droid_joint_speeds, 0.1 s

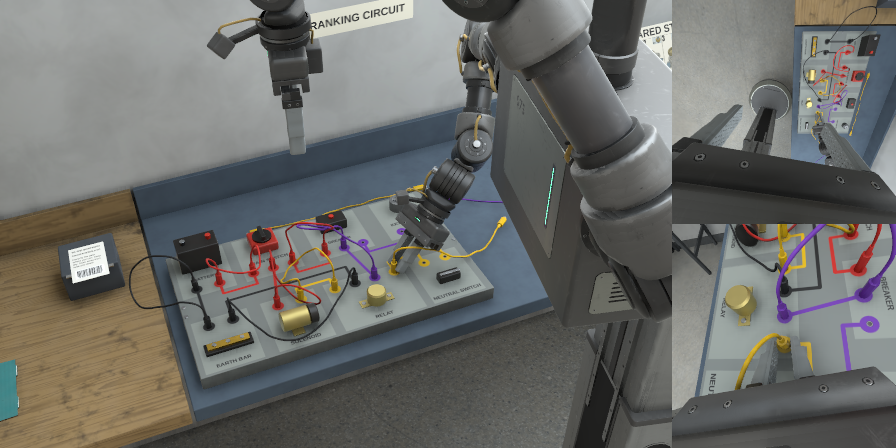R joints -25 69 -54 122 25 -24 40, 256 -356 51, 59 26 -76, 40 -92 0, 19. L joints 153 -16 -129 81 -31 67 -157, 451 -80 590, 0 0 -100, 0 -100 0, 110. Torso joints 932. Base. Camera 470 828 1135, -6 -78 -63, -99 12 -5

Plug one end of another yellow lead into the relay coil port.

[0.01, 0.00, 0.00, -0.01, -0.02, 0.00, 0.02, 0.75, -0.01, -0.01, -0.02, -0.03, 0.00, 0.01, -0.01, 0.00, 0.000, 0.000, 0.000, 0.00]
